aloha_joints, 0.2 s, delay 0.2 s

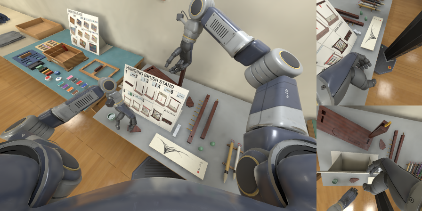R joints 20 95 -75 55 103 -104 103, 545 -58 332, -38 71 -59, 23 -54 -81, 35, tips 15 21 125, 24 71 125, 6 72 125, -10 40 66, -21 39 60. L joints 55 64 -92 98 95 -97 -23, 304 179 139, -57 31 -76, -6 91 41, 43, tips 15 -18 124, 21 -76 125, 4 -76 125, -13 -77 122, -28 -79 109. Torso joints 568. Base. Head 0 57. Camera 104 0 675, 54 0 -84, 0 -100 0
[0.955, 1.119, -1.603, 1.717, 1.655, -1.698, -0.399, 0.45, 0.015, -0.018, 0.124, 0.021, -0.076, 0.125, 0.004, -0.076, 0.125, -0.013, -0.077, 0.122, -0.028, -0.079, 0.109, 0.353, 1.655, -1.308, 0.957, 1.796, -1.819, 1.796, 0.37, 0.015, 0.021, 0.125, 0.024, 0.071, 0.125, 0.006, 0.072, 0.125, -0.010, 0.040, 0.066, -0.021, 0.039, 0.060, 0.568, 0.000, 0.000, 0.000, -0.001, 1.001]

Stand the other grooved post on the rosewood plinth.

[0.956, 1.116, -1.607, 1.714, 1.651, -1.695, -0.402, 0.45, 0.015, -0.018, 0.124, 0.021, -0.076, 0.125, 0.004, -0.076, 0.125, -0.013, -0.077, 0.122, -0.028, -0.078, 0.109, 0.198, 1.697, -1.391, 0.882, 1.677, -1.781, 1.598, 0.37, 0.015, 0.022, 0.124, 0.024, 0.071, 0.125, 0.006, 0.071, 0.125, -0.010, 0.040, 0.066, -0.021, 0.039, 0.060, 0.569, 0.000, 0.000, 0.000, 0.000, 0.998]
